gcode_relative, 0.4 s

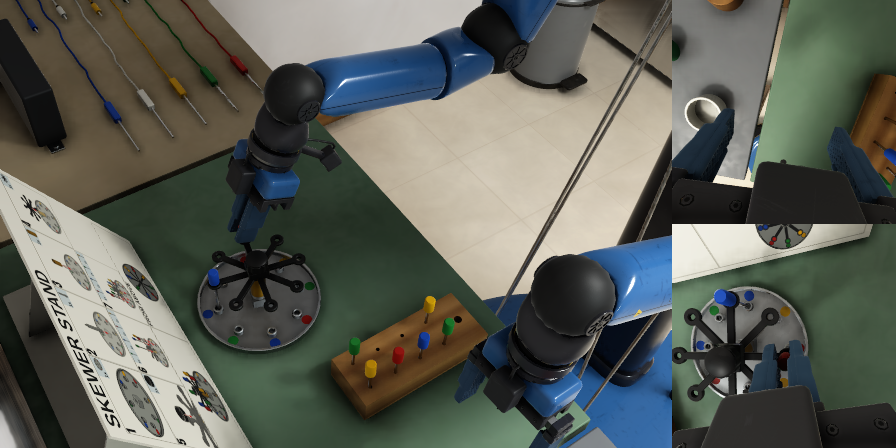R 632 -269 98, 38 -3 -93, -10 -100 0, 12. L 563 160 131, 17 0 -99, 0 -100 0, 94. Base. Camera 970 361 954, -40 -50 -77, -80 59 3

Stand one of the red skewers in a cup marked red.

T1 G91 G1 X-0.1 Y-1.0 Z-5.0 A0.0 B0.0 C0.0 S0.0
